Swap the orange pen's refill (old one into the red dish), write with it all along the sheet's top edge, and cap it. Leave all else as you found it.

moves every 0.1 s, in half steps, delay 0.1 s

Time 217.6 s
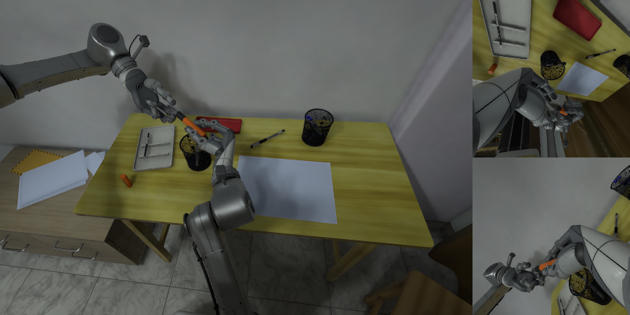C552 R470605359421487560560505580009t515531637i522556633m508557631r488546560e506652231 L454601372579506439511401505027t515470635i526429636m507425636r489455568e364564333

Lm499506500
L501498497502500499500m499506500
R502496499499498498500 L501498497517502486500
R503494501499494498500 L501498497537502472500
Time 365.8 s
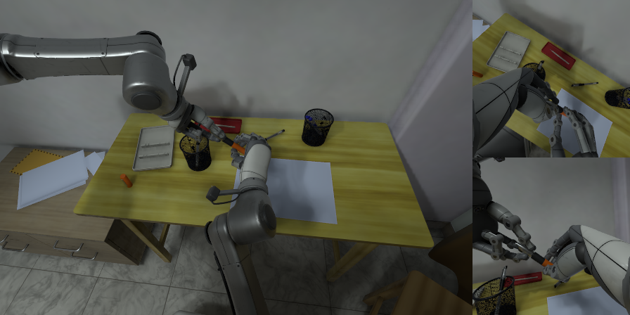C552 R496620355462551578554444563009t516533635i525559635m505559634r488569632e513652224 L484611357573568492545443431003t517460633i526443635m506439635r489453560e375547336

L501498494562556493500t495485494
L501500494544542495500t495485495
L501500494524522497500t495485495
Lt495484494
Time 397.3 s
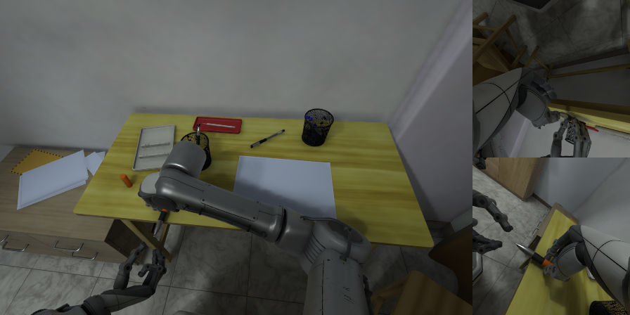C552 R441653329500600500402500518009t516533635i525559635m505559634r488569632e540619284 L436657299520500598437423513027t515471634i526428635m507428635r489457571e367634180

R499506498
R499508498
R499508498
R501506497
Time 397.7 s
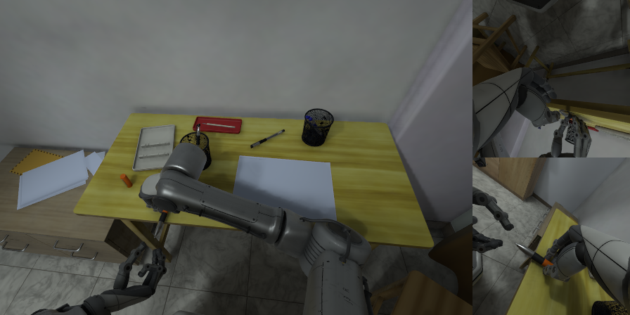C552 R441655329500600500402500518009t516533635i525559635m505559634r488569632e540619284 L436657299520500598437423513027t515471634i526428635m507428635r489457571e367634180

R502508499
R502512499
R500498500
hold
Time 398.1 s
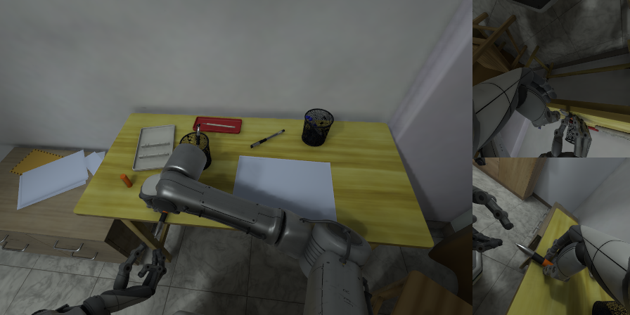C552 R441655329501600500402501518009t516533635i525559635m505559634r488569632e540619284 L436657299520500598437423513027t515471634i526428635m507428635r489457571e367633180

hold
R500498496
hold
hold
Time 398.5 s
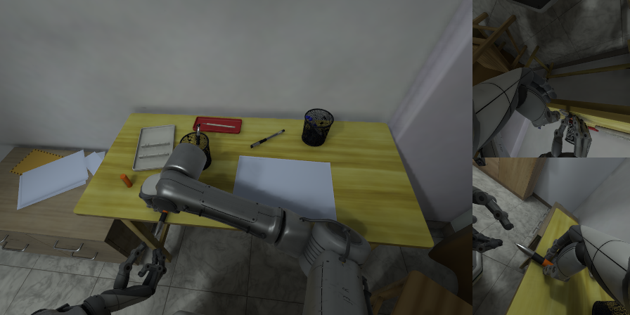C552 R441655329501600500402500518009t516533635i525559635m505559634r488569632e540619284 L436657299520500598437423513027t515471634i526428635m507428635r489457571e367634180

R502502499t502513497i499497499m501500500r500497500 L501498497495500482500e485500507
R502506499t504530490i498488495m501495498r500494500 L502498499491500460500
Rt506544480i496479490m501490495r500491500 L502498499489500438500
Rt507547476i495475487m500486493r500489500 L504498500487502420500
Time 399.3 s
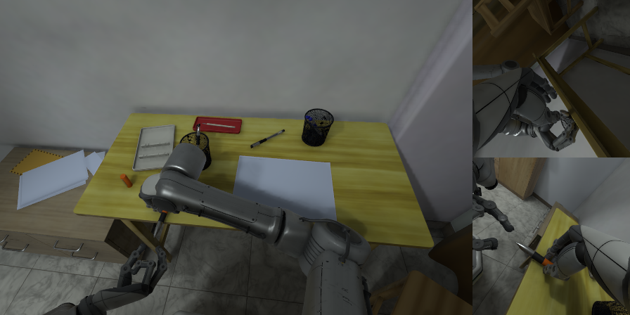C552 R441655329501600500402501518009t516535635i524560635m505560635r488559632e540619284 L436657299519501598402495519027t515471634i526428635m507428635r489457571e327630222

Rt507547475m501487493r500495498 L501498497484502413500
Rt507547475r500495498 L502498496485502414500
Rt507547475 L502498496487502428500e540530517
Rt507547476 L503498498491502446500
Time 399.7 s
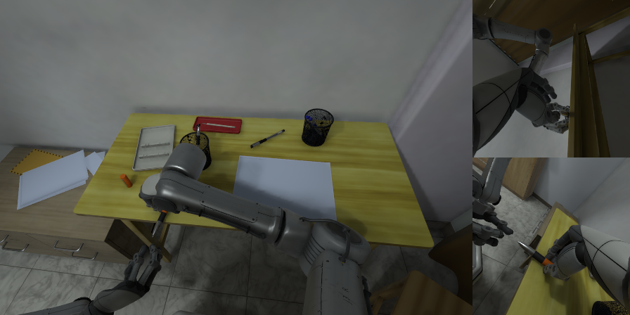C552 R441655329501600500402501518009t516535635i524561636m506560635r489558632e540619284 L435657299520500598419556516027t515471634i526428635m507428635r489457571e326630244

Rt507547476 L504500500495500470500
Rt507547476m499486493 L504500507
Rt507547476 L504498514
Rt506547476 L504498521
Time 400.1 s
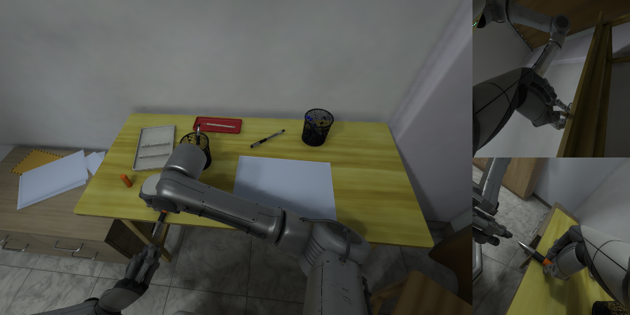C552 R441655329500600500402500518009t516535635i524561636m506560635r489558632e540619284 L436658300520500598431571514027t515471634i526428635m507428635r489457571e331634244

Rt506547476 L506498527502502499500
Rt506547476 L506500532
Rt506546476 L506500534
Rt506547476 L506498534501502502500
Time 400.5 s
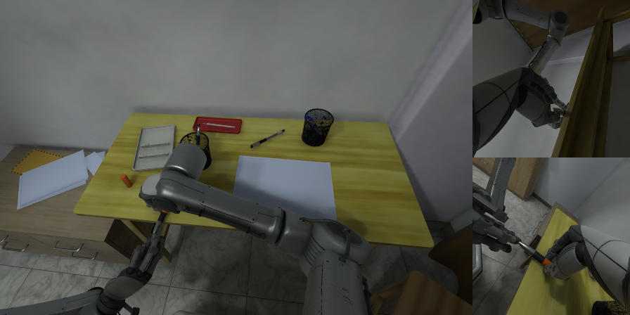C552 R441655329500600500402500518009t516535635i524561636m506560635r489558632e540619284 L437658306521499598431571515027t515471634i526428635m507428635r489457571e332634249

Rt506547476r500495498 L506498532
Rt506546476 L506498527500502500500
Rt506547476 L505500518
Rt506546476 L502498511
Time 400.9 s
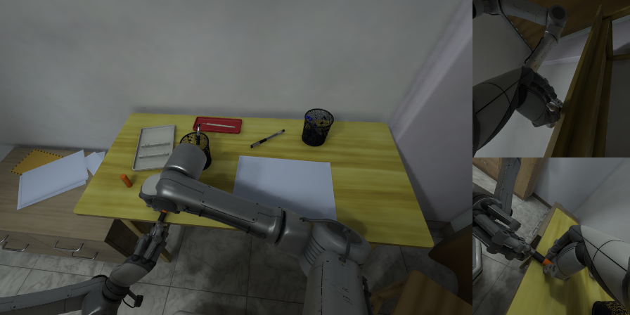C552 R441655329500600500402500518009t516535635i524561636m506560635r488558632e540619284 L438658313523499597431571517027t515471634i526428635m507428635r489457571e333634254

Rt506546476 L502498503
Rt506546476
Rt506546476
Rt506546476
Rt506546476
Rt506546476
Rt506546476 L500500500t500498500i500501500m500501500
Rt506546476 L497500502500504500500t501495500i500504500m500504500
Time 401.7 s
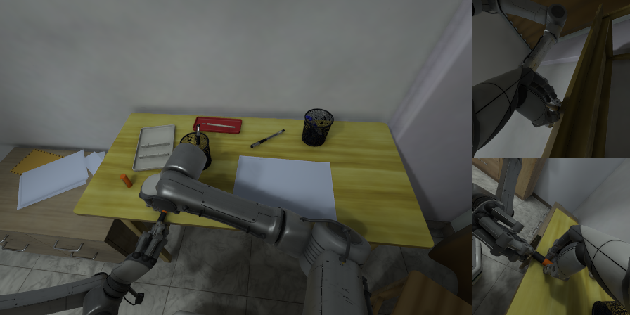C552 R441655329500600500402500518009t516535635i523561636m506560635r488558632e540619284 L438658314523499597431571517027t515471634i526428635m507428635r489457571e334634255

Rt506546476 L493498504500508500500i500504500m500504500
Rt506546476 L495498503498508501500t501496500i500504500m500504500
Rt506546476 Lt501496500i500504500m500504500
Rt506546476 Lt501496500i500504500m500504500
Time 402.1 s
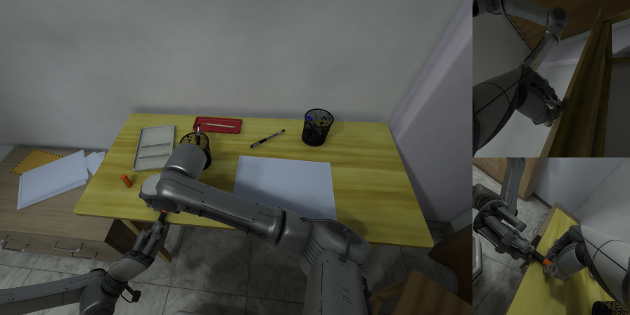C552 R441655329500600500402500518009t516535635i523561636m506560635r488558632e540619284 L437658315527500596432570519017t516466634i526432635m507432635r489457571e332632257

Rt506546476 Lt501496500i500505500m500505500
Rt506546476 Lt501496500i500505500m500505500
Rt506546476r500496498 Lt501496500i500505500m500505500
Rt506546476 Lt500501500i500505500m500499500
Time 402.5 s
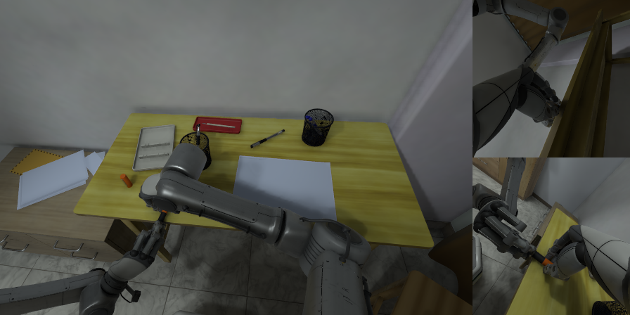C552 R441655329500600500402500518009t516535635i523561636m506560635r488558632e540619284 L437658315527500596432570519008t516462635i526438635m507437636r489457571e332632257

Rt505546476 Li500505500
Rt505546476 L500500500t501490497i499503499m500506498
Rt505546476 Lt502481494i498507497m499510496r500500497
Rt505546476 Lt502483494
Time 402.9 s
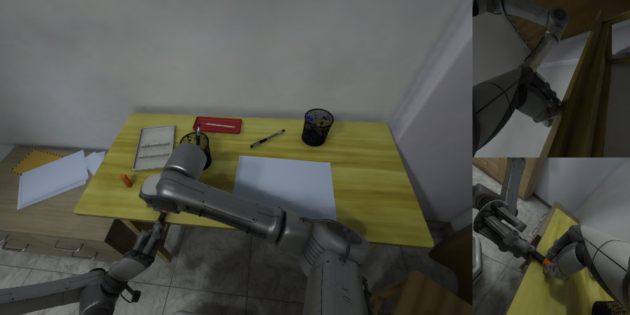C552 R441655329500600500402500518009t516535635i523561636m506560635r488558631e540619284 L437658315527500596432570519005t517461634i526441636m507438636r489457571e332632257

Rt505546476m500486492 Lt502482493i498508496m499510495r500500497
Rt505546476i496474486 Lt501483493r500500497
Rt505546476 Lt501483494r500500497
Rt505546476i496474487m499485492 Lt501483494r500500497
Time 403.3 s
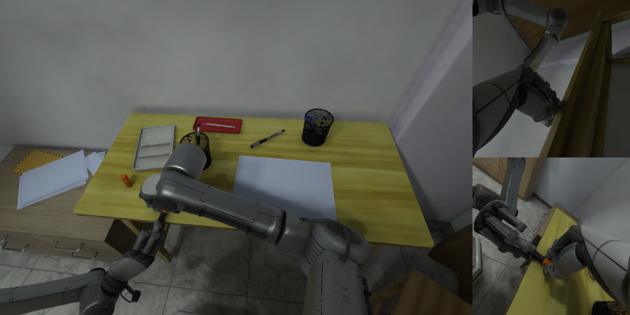C552 R441655329500600500402500518009t516535635i526561636m507560635r488558631e540619284 L437658315527500596432570519003t517459633i526441635m506438635r489457566e332632257

Rt505546476i494476488r501496499 Lt501482494i497509497m500511496r500499497
Rt505546476i494475488 Lt501484494i497508497m500510496r500499497
Rt505546476m496484491 L500498500503500508500t500484494r500499497
Rt506546476m495483491r500495498 L500498500506500520500t501481493i498510496m500511495r500499498
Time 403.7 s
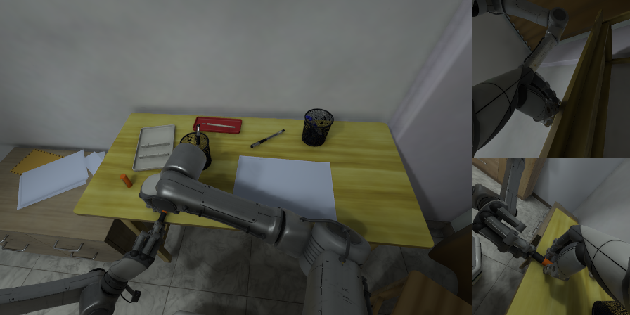C552 R441655329500600500402500519009t516535635i526560636m510560635r489559632e540619284 L437658315527500596431570519003t517459634i526441635m506438636r489456563e332632257

Rt506546476i494476488 L500498500511500536500t501479491i498512495m500513493
Rt506547476m495483490 L500498500514500548500t501476490m500514493r500498499
Rt506547476 L500498500515500552500t501476490i496512495
Rt506547476 L500498500514500551500t501477490i496511495e474480486
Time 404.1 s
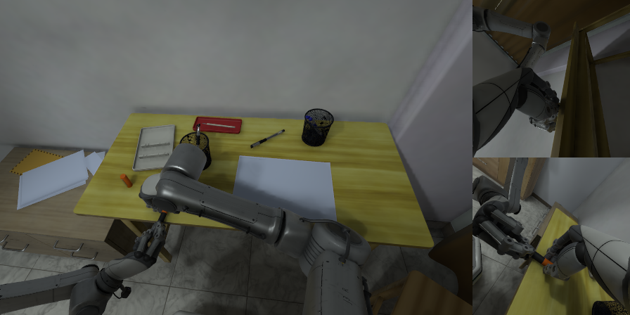C552 R440655329500600501402500518009t516535635i525560636m507560635r489559632e540619284 L437658315527499596415546524002t517458634i527442635m507438636r489454561e327629258

Rt506547476i495475487m500486493 L499500498511500543500t501479491i497510495m498513493
Rt506547476m501488494 L501500497509502532500t500481493i497510496m499512494
Rt506547476 L502498499505502518500t500483493i497509496
Rt506547476m501487493 L501498497t500481492i497510496m500512494
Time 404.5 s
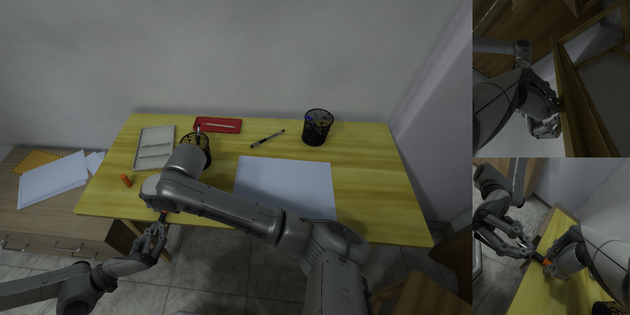C552 R440655329500600501402500518009t516535635i525560635m505560634r489559632e540619284 L437657315527499596406519527003t517458634i526440635m506439635r489453560e323626255

Rt506547476 Lt500478491i497513495m499513493
Rt506547476m500486493 Lt500477491m499514493
Rt506547476m498485492 L502498499499500503500t500477491
Rt507547476m497484492 L502498499502500511500t500478491
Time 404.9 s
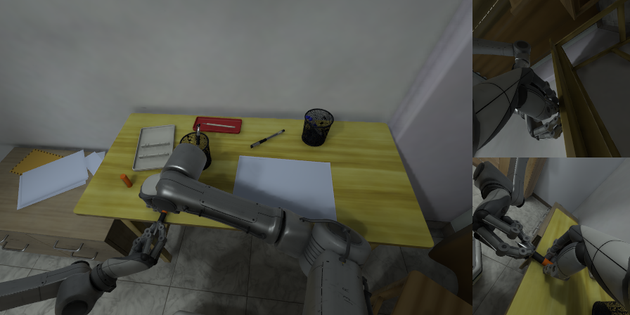C552 R440655329500600500402500518009t516535635i525560635m508560634r489559632e540619284 L437658315527499596405518527002t517458634i526441635m505439635r489453560e323625255

Rt507547476 L500498500507500522500t500477491
Rt507547476m501488494 L499498498511500536500t500477491
Rt507547476m505491496r501497499 L501498497513498546500t499477490
Rt507547475m504490495 L503498498514498551500t502478490i497511495m501512494
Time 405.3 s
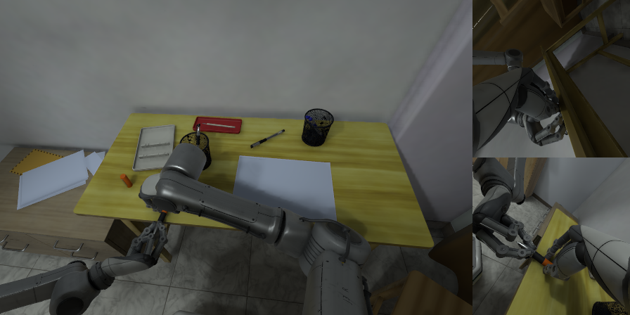C552 R440655329500600500402500518009t516535635i525560635m503559634r488558632e540619284 L437657315527499596404497527002t517458634i526440635m505439635r489453560e322625251

Rt506547476m501487494 L503498498514500551500t502480492i497510496m501511495
Rt506547476m499485492r500495498 L502500499512500545500t502478490i497512495m501511494
Rt506547476r500494498 L499502498509500532500t502477490m500511494e585546374
Rt506547476m500486493 L499504498505498518500t502477490m500511494e552524433
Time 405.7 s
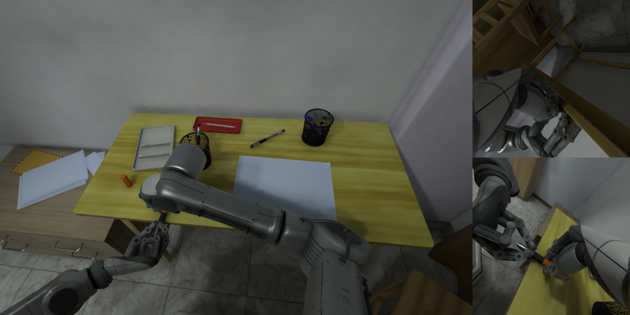C552 R440655329500600501402500518009t516535635i525560635m505560635r489559632e540619284 L437657315527499596410463525001t517457633i526439636m506441635r489453560e333635225

Rt506547476m502487494r500495498 Lt502477490i496514494
Rt506547476 L499504498t502477490
Rt506547476m500486493 L499504498498500501500t502477490
Rt506547476m498485492 Lt502477490
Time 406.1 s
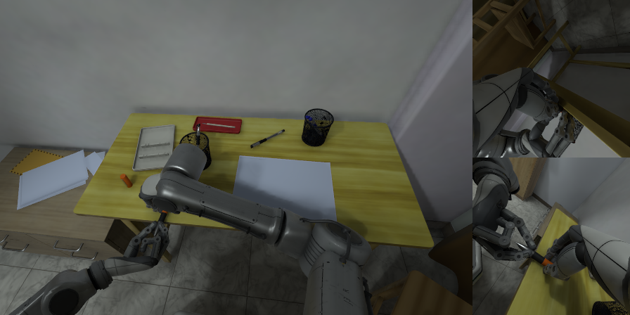C552 R441655329500600501402500518009t516535635i525560635m507560635r489559632e540619284 L437657315527499596412458524001t517457633i526438636m505441635r489453560e339638217

Rt507547476 Lt502477490
Rt507547476m500486493 L500500500500500500500t502477490
Rt507547476m501488494 Lt502477490
Rt507547476 Lt502477490
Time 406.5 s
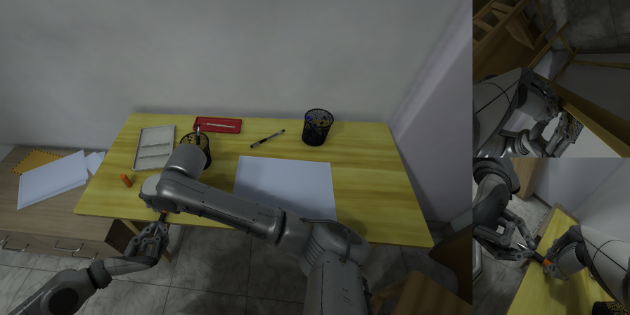C552 R441655329500600501402500518009t516535635i525560635m505560635r489559632e540619284 L437657315528499596413458525001t517457633i526438636m505441635r489453560e339638217

Rt507547476m500486493 Lt502477490
Rt507547476m501487493 Lt502477490
Rt507547476 Lt502477490
Rt507547476 Lt502477490
Rt507547476m500486493 Lt502477490
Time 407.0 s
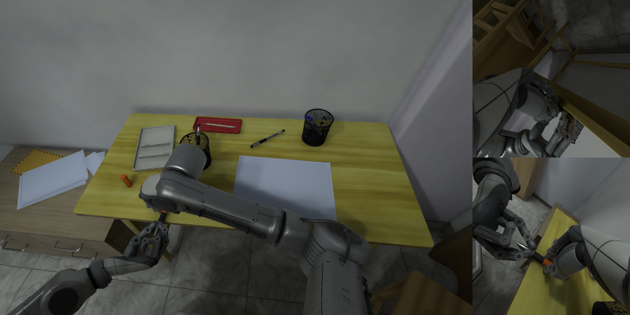C552 R441655329500600500402500518009t516535635i525560635m506560635r489559632e540619284 L437657315528499596413458525001t517457633i526438636m505441635r489453560e338637217

Rt507547476 Lt502477490
Rt507547476 Lt501488495i498508497m500506497
Rt507547476 Lt500501500i500501500m500501500
Rt507547476 Li500499500m500499500
Rt507547476 L502498499
Rt507547476 Lt500499500i500499500m500499500
